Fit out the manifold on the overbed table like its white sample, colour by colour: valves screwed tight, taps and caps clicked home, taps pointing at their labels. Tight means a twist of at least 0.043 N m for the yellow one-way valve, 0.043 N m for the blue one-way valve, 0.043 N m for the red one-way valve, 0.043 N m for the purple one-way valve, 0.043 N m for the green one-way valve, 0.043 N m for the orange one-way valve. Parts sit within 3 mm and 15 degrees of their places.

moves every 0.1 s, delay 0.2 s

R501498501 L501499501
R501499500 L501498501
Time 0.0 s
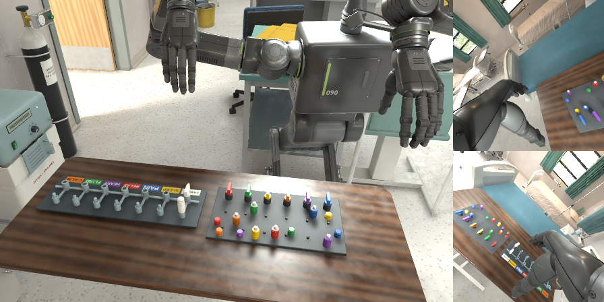C534 R479579439500600500503500400096t515488623i521606624m504606625r487607622l472604602e454583516 L580586398500600500497500600096t515512623i521394624m504394625r487393622l472396602e654558442

Re499503497 L501495501e496507496
R501500500e498504496 L501491502e495509494
Re498501499 L501488502e494508494
Re499493507 L501485501e493502496
Re500483516 L501484501e492501498
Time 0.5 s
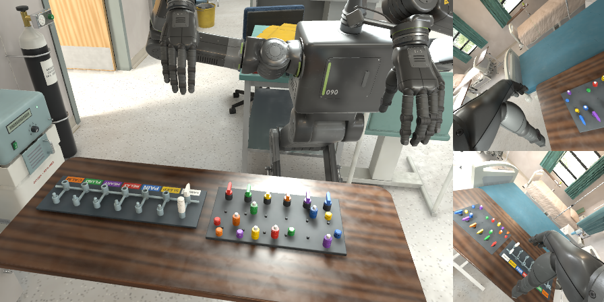C534 R479580439501600500503500400096t515488623i521606624m504606625r487607622l472604602e453583515 L580583399500600500497500600096t515512623i521394624m504394625r487393622l472396602e653560441

Re501477522 L501482501e492498499
R502499501e502475523 L501482501e493497499
Re502476521 L501482501e493496500
Re502477519 L502483500e492496500
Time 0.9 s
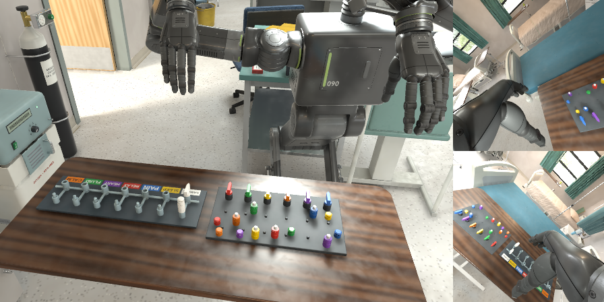C534 R479580439500600500503500400096t515488623i521606624m504606625r487607622l472604602e454576522 L580577399500600500497500600096t515512623i521394624m504394625r487393622l472396602e651560440

Re502479516 L501484500e492497500
R501498500e502482513 L501486500e492499500
Re501486510 L501489500e492501499
L502492499e493502499
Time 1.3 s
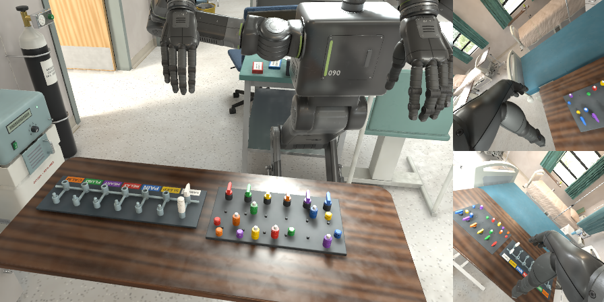C534 R479580439501600500503500400096t515488623i521606624m504606625r487607622l472604602e454568528 L580571399500600500497500600096t515512623i521394624m504394625r487393622l472396602e648559440

L501495499e492506498
Re500497503 Le492508498
hold
hold
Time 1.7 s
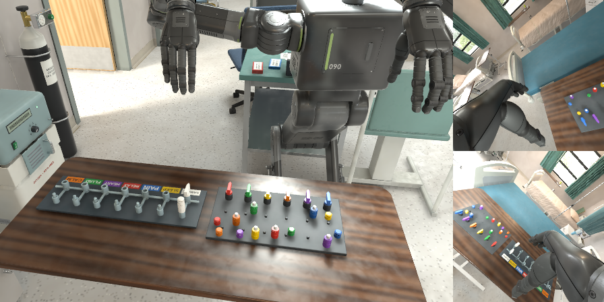C534 R479580439500600500503500400096t515488623i521606624m504606625r487607622l472604602e454566529 L580568399500600500497500600096t515512623i521394624m504394625r487393622l472396602e646561439

hold
hold
hold
B505499500
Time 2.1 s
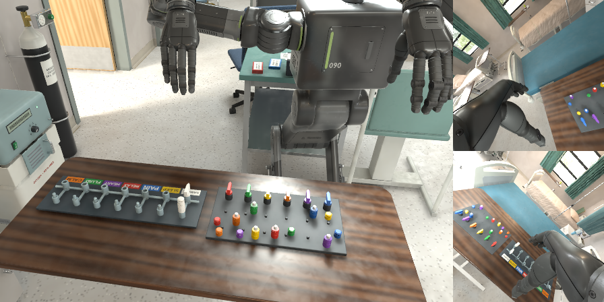C534 R479580439500600500503500400096t515488623i521606624m504606625r487607622l472604602e454565529 L580568398500600500497500600096t515512623i521394624m504394625r487393622l472396602e645561439

B513498500
B516497500
B511498500
B509495500
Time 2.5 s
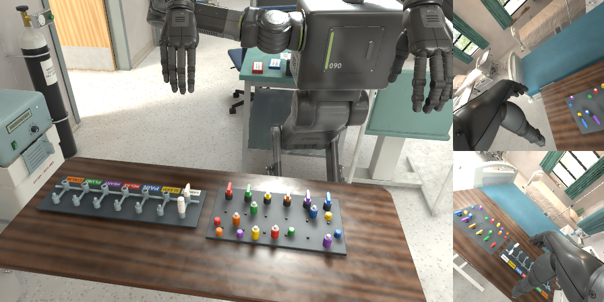C534 R479579436500600500503500400096t515488623i521606624m504606625r487607622l472604602e454565525 L579568395500600500497500600096t515512623i521394624m504394625r487393622l472396602e645561435

B512492500
B514490500
B509493500
B504492501
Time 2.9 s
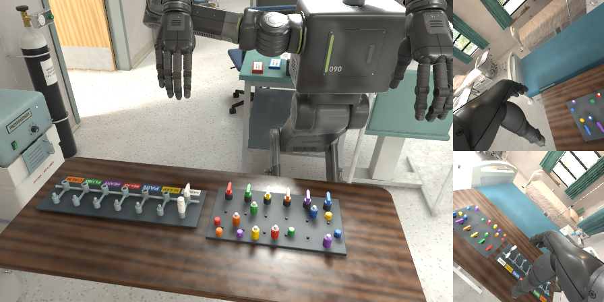C534 R476579431500600500503500400096t515488623i521606624m504606625r487607622l472604602e451565521 L577568391500600500497500600096t515512623i521394624m504394625r487393622l472396602e642561430

B503487503
B504483503
B502488502
B500491501
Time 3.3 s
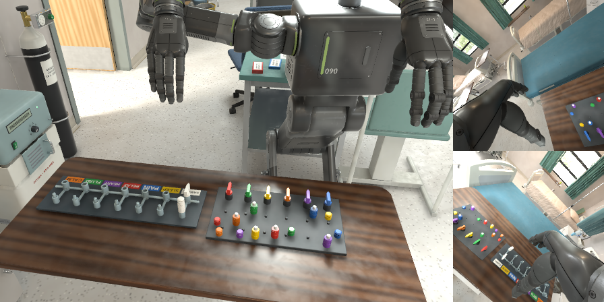C534 R473579428500600500503500400096t515488623i521606624m504606625r487607622l472604602e446565518 L574568388500600500496500600096t515512623i521394624m504394625r487393622l472396602e638561429

B497486503
B495475505
B493464507
B492454508
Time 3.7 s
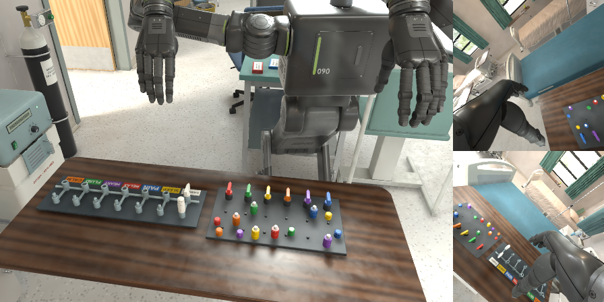C534 R468579427500600500504500400096t515488623i521606624m504606625r487607622l472604602e440565517 L570568388499600500496500600096t515512623i521394624m504394625r487393622l472396602e632561430

B491447509
B490445510
B490447510
B491450510
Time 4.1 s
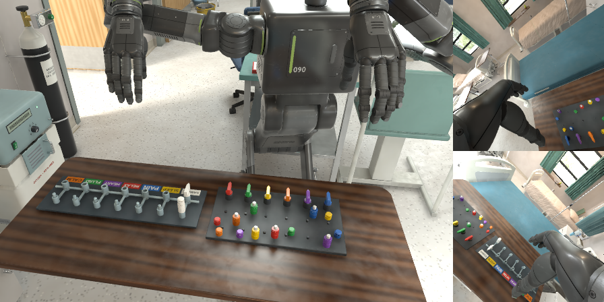C534 R447580428501600500506500400096t515488623i521606624m504606625r487607622l472604602e420565517 L549568391500600500493500600096t515512623i521394624m504394625r487393622l472396602e613561434

B493458508
B494467506
B496478504
B498490502
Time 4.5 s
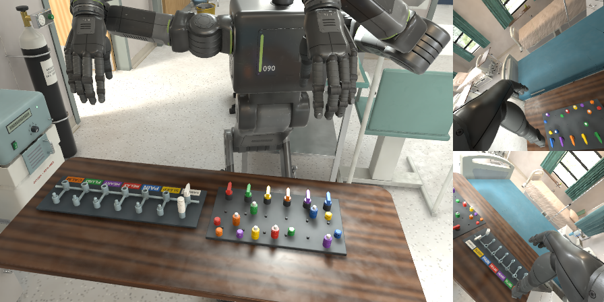C534 R431580427501600500509500400096t515488623i521606624m504606625r487607622l472604602e401565515 L534568393500600500491500600096t515512623i521394624m504394625r487393622l472396602e598561437

hold
hold
hold
hold
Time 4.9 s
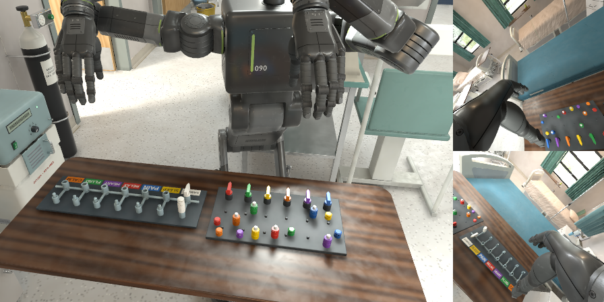C534 R430579427500600500509500400096t515488623i521606624m504606625r487607622l472604602e399566515 L534568393500600500490500600096t515512623i521394624m504394625r487393622l472396602e596561438

L496499501
hold
hold
hold
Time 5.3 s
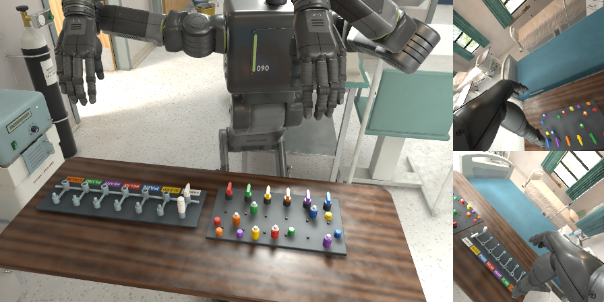C534 R429580427501600500509500400096t515488623i521606624m504606625r487607622l472604602e399565515 L532568393500600500491500600096t515512623i521394624m504394625r487393622l472396602e595561438

hold
hold
hold
Rr500499500
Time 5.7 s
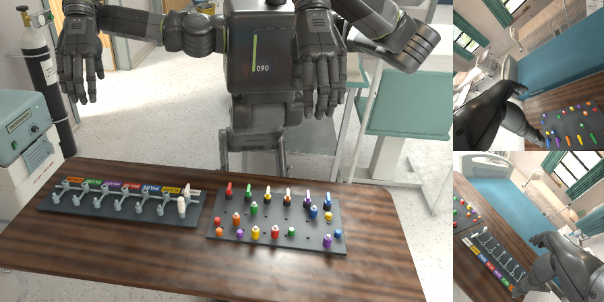C534 R430579427500600500509500400096t515488623i521606624m504606625r487607622l472604602e399565515 L533568393500600500490500600096t515512623i521394624m504394625r487393622l472396602e595561438

Ri501500500m501500500r500482501l500495503
Ri502500500r501452490l503467506
Ri502500500m502500500r502438461l507440489
Rr502458450l507444460
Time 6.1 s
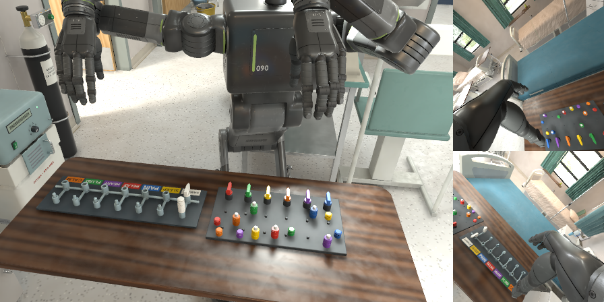C534 R429579427501600500509500400096t515488623i522605624m505606625r488583622l473593607e399565515 L533568393500600500491500600096t515512623i521394624m504394625r487393622l472396602e595561438

Rr501484463l502472455
Rr501498481l501495473
hold
Rr500500495l501500498
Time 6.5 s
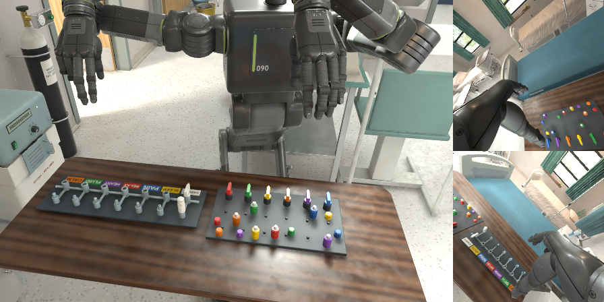C534 R429579427500600500509500400096t515488623i523606624m506606625r490540573l478538566e399565515 L533568393500600500491500600096t515512623i521394624m504394625r487393622l472396602e595561438

R501498498499500501500r500500498l501500498
R499497490495499502500
R497496478490497504500l500500498
R496493465484494508500e498510486
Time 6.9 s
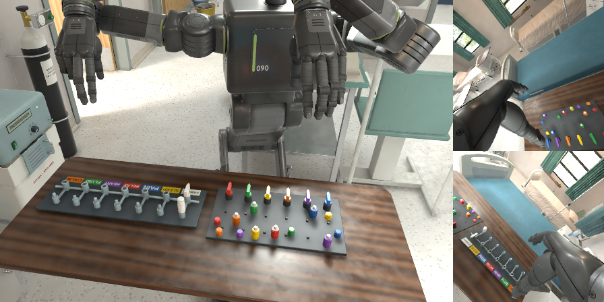C534 R429579426499600498510498400096t515488623i523606624m506606625r490540566l479538562e399566515 L533568393500600500491500600096t515512623i521394624m504394625r487393622l472396602e595561438

R496489454479492511500e498513479
R497483445474491515500l500501499e498515476
R499476440470489519500e499514473
R505468438467487524500
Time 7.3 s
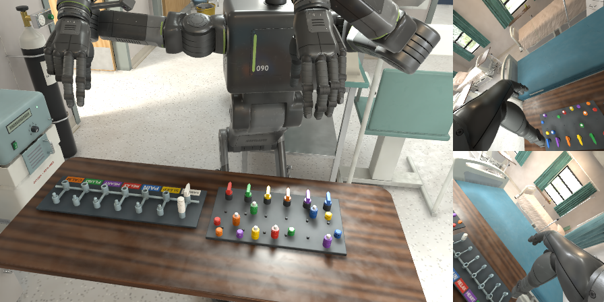C534 R427576408488595472521475405096t515488623i523606624m506606625r490540566l479539560e398570507 L533568393500600500490500600096t515512623i521394624m504394625r487393622l472396602e595561438

R513461438464486527500
R522456443463485530500
R532453451463485532500e506508466 Le498500499
R541452460464485534500e507505466
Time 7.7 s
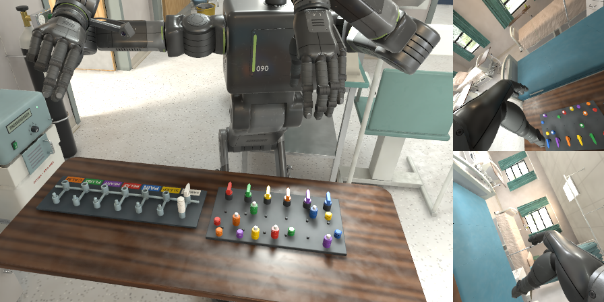C534 R429561383469566431549450429096t515488623i523606624m506606625r490540566l479539560e399576494 L533568393500600500491500600096t515512623i521394624m504394625r487393622l472396602e595561438

R548453470465485533500e508503469
R550459480468486532500e509502471
R549465489472488528500e509501475
R544472495477490523500e508498480
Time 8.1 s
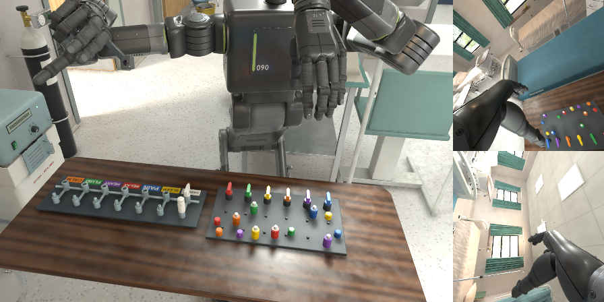C534 R446542368467514407582454465096t515488623i523606624m506606625r490540566l479539560e402577481 L533568393500600500490500600096t515512623i521394624m504394625r487393622l472396602e595562438

R535480499483493517500
R523487501489495511500
R512494501494497506500
R504497501498499502500
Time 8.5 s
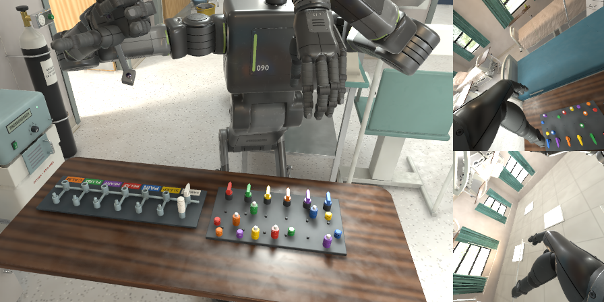C534 R459533367477485404594470482096t515488623i523606624m506606625r490540566l479539560e405577475 L533568393500600500491500600096t515512623i521394624m504394625r487393622l472396602e595561438

hold
hold
hold
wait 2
R502498502
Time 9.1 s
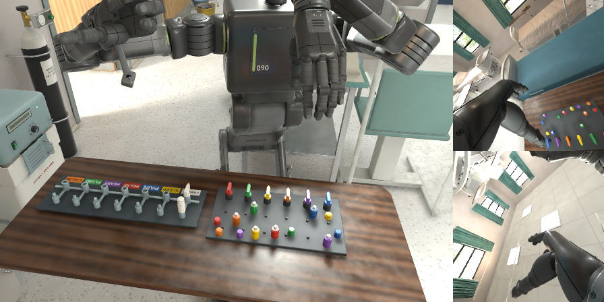C534 R461532366479481404595472485096t515488623i523606624m506606625r490540566l479539560e405577473 L533568393500600500491500600096t515512623i521394624m504394625r487393622l472396602e595561438

hold
R503497503
hold
R502498502
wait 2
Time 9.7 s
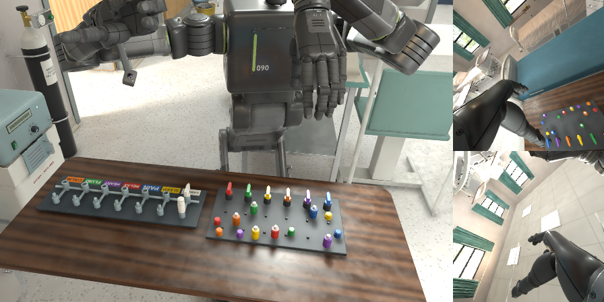C534 R461532367479481404595472485096t515488623i523606624m506606625r490540566l479539560e405577473 L533568393500600500491500600096t515512623i521394624m504394625r487393622l472396602e595561438

R507496501497499503500
R521491502491496510500
R542484505482492519500
R561481510475489527500
R575484516470487532500
R579490521468486534500
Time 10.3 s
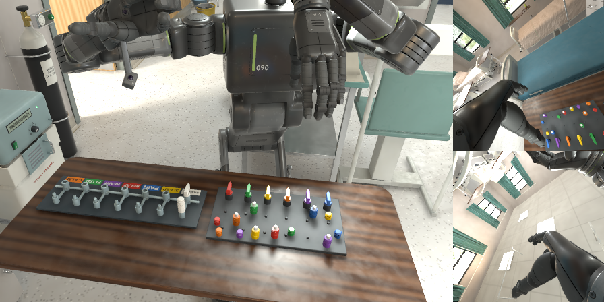C534 R469529367486468406598482492096t515488623i523606624m506606625r490540566l479539560e407577470 L533568393500600500491500600096t515512623i521394624m504394625r487393622l472396602e595561438

R572498523471486532500e516491477
R554502520478489524500e512493483
R531504513488493515500 Le499499500
R513499507494497506500
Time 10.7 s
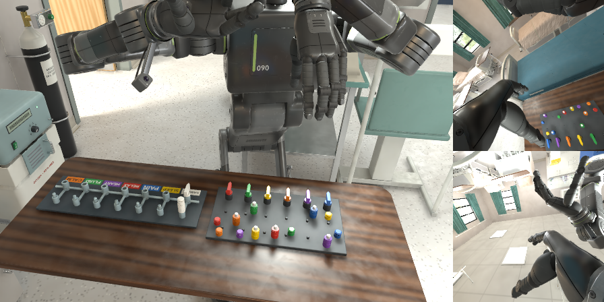C534 R502523376527434430595530509096t515488623i523606624m506606625r490540566l479539560e414573459 L533568393500600500490500600096t515512623i521394624m504394625r487393622l472396602e595562438

R503498503
hold
hold
hold
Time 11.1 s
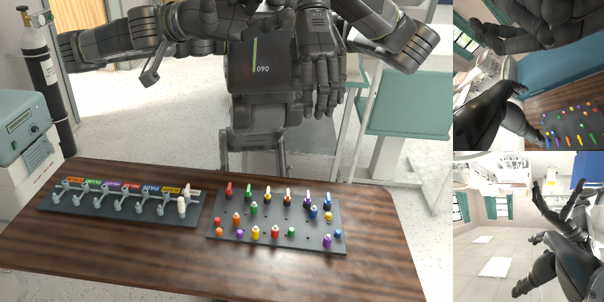C534 R507524378536432436592539510096t515488623i523606624m506606625r490540566l479539560e415572458 L533568393500600500491500600096t515512623i521394624m504394625r487393622l472396602e595561438

R502499502499500501500
R504499504496499504500
R507501506491498510500
R510504507485497516500
R513510508480496522500
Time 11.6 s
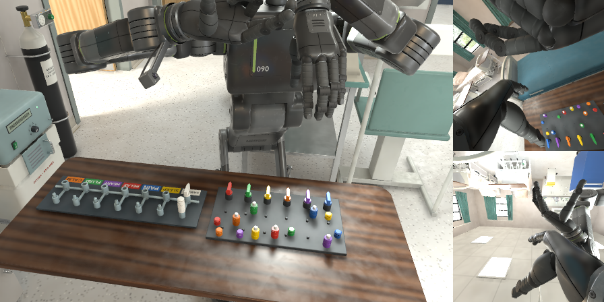C534 R507524378537431437591540510096t515488623i523606624m506606625r490540566l479539560e415572458 L533568393500600500491500600096t515512623i521394624m504394625r487393622l472396602e595561438

R514517509476494527500e504497496
R513527508474493533500e504495496
R509537506474492538500e505493495
R503546503474491542500
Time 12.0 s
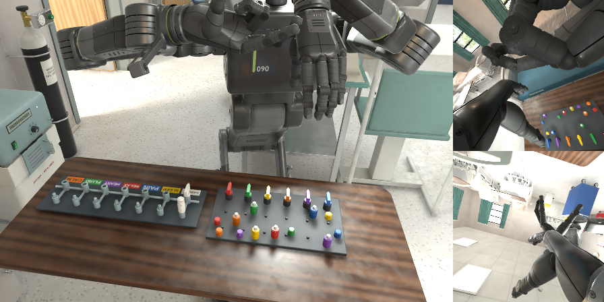C534 R513530382563433461573568499096t515488623i523606624m506606625r490540566l479539560e416569457 L533568393500600500491500600096t515512623i521394624m504394625r487393622l472396602e595561438

R495554499476490546500
R498560500478487549500
R525562510481483547500
R556554524485480538500e534478472
